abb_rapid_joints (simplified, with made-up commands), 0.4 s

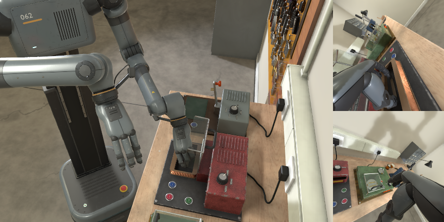R joints 89 35 -72 81 -120 76 -112, 616 56 355, 1 0 -100, 100 -1 1, 96, tips 17 -13 122, 29 106 123, 6 107 125, -18 107 121. L joints -7 14 -8 99 10 -46 -24, 530 304 35, 19 27 -94, -89 46 -5, 31, tips 17 -14 123, 26 -79 125, 6 -44 74, -13 -41 65. Torso joints 864. Camera 1128 -78 1008, -63 31 -71, 46 89 -1
T_ROB_R: MoveAbsJ [89.1,35.1,-72.1,80.6,-120.1,75.9,-112.5], v10, fine, tool0;
T_ROB_R: g_MoveTo 96.0;
T_ROB_R: Set_thumb [16.8,-12.7,121.9];
T_ROB_R: Set_index [29.1,105.9,123.5];
T_ROB_R: Set_middle [5.6,107.0,124.6];
T_ROB_R: Set_ring [-18.0,106.8,121.1];
T_ROB_L: MoveAbsJ [-7.4,14.3,-7.9,99.3,10.4,-46.4,-24.5], v10, fine, tool0;
T_ROB_L: g_MoveTo 31.2;
T_ROB_L: Set_thumb [16.8,-13.7,123.4];
T_ROB_L: Set_index [26.5,-79.1,124.6];
T_ROB_L: Set_middle [5.6,-43.7,73.8];
T_ROB_L: Set_ring [-13.2,-41.3,65.1];
Set_torso [863.6];

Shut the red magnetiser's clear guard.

T_ROB_R: MoveAbsJ [89.1,35.2,-72.1,80.7,-120.1,75.9,-112.4], v10, fine, tool0;
T_ROB_L: MoveAbsJ [-10.8,11.9,-10.1,110.7,3.0,-56.1,-17.3], v150, fine, tool0;
T_ROB_L: g_MoveTo 32.9;
T_ROB_L: Set_thumb [16.9,-12.7,123.4];
T_ROB_L: Set_index [26.5,-79.9,124.6];
T_ROB_L: Set_middle [5.6,-43.9,74.2];
T_ROB_L: Set_ring [-13.3,-40.8,66.3];
